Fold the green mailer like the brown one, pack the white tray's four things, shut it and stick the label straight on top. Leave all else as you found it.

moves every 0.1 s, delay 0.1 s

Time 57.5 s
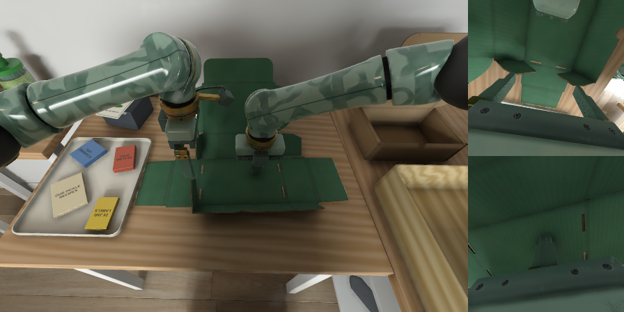C552 R517619333500600500600500503000e575528308 L478592329500600500502500400110e413550302 E500552

L500501502
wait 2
L500502503
R502513503 L501502503
hold
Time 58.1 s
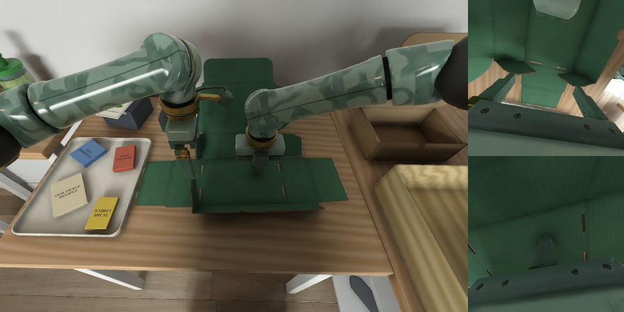C552 R517619333499600499600501503000e575528308 L478593330500600500503500400110e413551302 E500552

hold
hold
L500502508496500500500
L500504513493500500500
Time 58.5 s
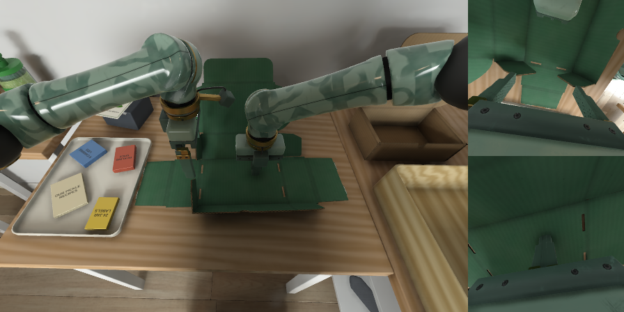C552 R517619333499600500600501503000e575528308 L478593331500600498503498400110e414550302 E500552

L500507514493500500500
L500509512494500500500
L500509504e505508500
L501508495
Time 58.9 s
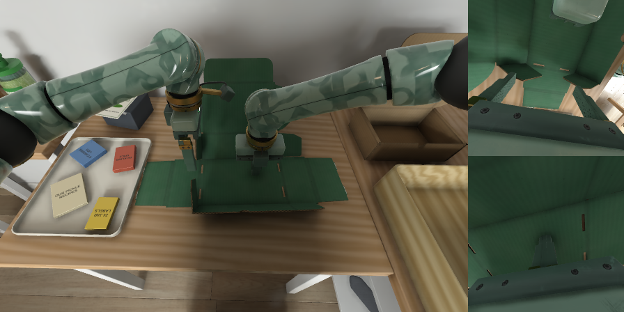C552 R517619333499600499600501503000e575528308 L478596334500599489503489401110e417552303 E500552

L501506488499500500500
L500506485
L500507485
L500509487499500500500
